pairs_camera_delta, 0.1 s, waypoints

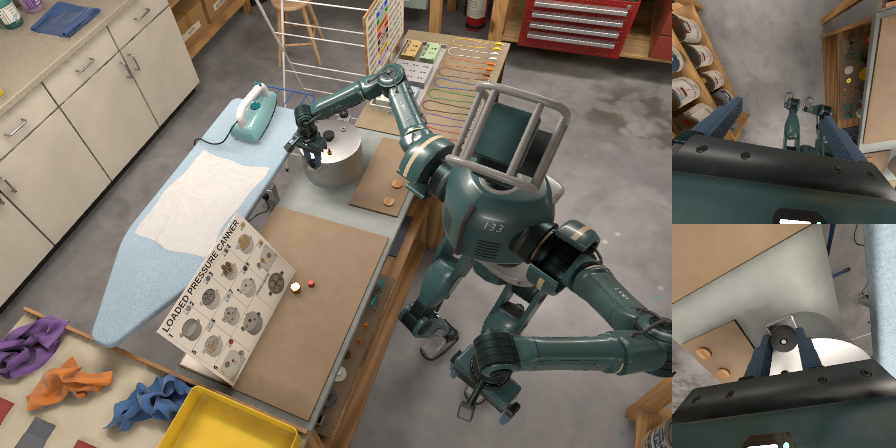R -79 -221 1743, 11 60 80, -82 -39 41, 33. L 279 332 954, 11 59 80, -65 -57 51, 110. Base. Camera 1409, -11 -60 -79

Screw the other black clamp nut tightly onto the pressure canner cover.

R: position x=+0 y=+0 z=-1 rotation rx=+3.1 ry=+16.6 rz=+21.7 grip=-7 | L: position x=+0 y=+0 z=+0 rotation rx=-0.4 ry=-0.1 rz=+0.1 | base forward=+0 left=+0 turn_left=+0.0
